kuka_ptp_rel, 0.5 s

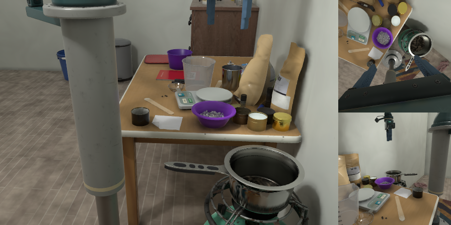R joints 18 32 125 1 22 -19, 351 -117 857, 1 -2 -100, 1 -100 2, 104. Camera -326 -654 986, 60 68 -43, 75 -66 0

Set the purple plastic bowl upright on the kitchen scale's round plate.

PTP_REL {A1 -18.05, A2 11.70, A3 8.57, A4 11.67, A5 -25.61, A6 6.93}
GRIP(36.0)
